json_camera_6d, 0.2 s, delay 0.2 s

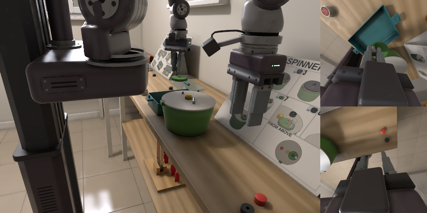R 172 15 417, -1 92 39, 27 38 -89, 45. L 70 -158 858, -1 91 41, 87 21 -45, 16. Base. Camera 364, 2 -92 -39
{"right": {"position": [0.172, 0.015, 0.417], "rotation": [0.963, -0.091, 0.252, 0.268, 0.378, -0.886], "gripper": 0.045}, "left": {"position": [0.070, -0.158, 0.858], "rotation": [0.497, -0.346, 0.796, 0.868, 0.212, -0.450], "gripper": 0.016}, "base": [0.000, 0.000, 0.000]}

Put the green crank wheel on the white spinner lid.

{"right": {"position": [0.172, 0.015, 0.417], "rotation": [0.963, -0.092, 0.252, 0.268, 0.380, -0.885], "gripper": 0.045}, "left": {"position": [0.085, -0.130, 0.759], "rotation": [0.439, -0.348, 0.828, 0.898, 0.181, -0.400], "gripper": 0.000}, "base": [0.000, 0.000, 0.000]}
